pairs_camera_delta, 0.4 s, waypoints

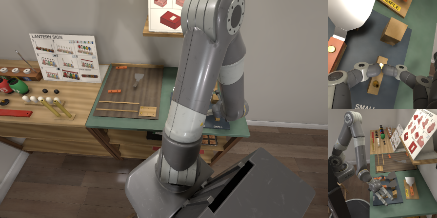R 315 2 872, 12 1 99, 95 -30 -11, 1, tips 0 -15 158, 30 111 168, 0 9 160, -30 111 168. Base. Head -40 56. Camera 771, 0 -56 -83

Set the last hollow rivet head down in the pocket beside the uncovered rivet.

position x=-3 y=+1 z=+1 rotation rx=-0.2 ry=-1.4 rz=+1.0 grip=-1 thumb thumb_x=+0 thumb_y=+2 thumb_z=-2 index index_x=+0 index_y=+0 index_z=+0 middle middle_x=+0 middle_y=-3 middle_z=-1 ring ring_x=+0 ring_y=+0 ring_z=+0 | base forward=+0 left=+0 turn_left=+0.0
